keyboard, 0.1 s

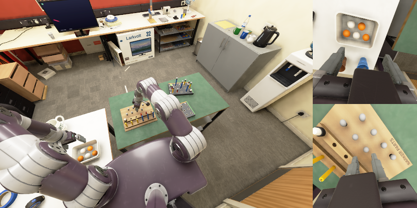R -174 847 520, -21 98 3, 15 0 99, 32. L -513 709 168, 0 100 0, 92 0 38, 94. Base. Camera 1699, 0 83 55, 100 0 0

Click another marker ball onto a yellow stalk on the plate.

R> a17 f6 s3
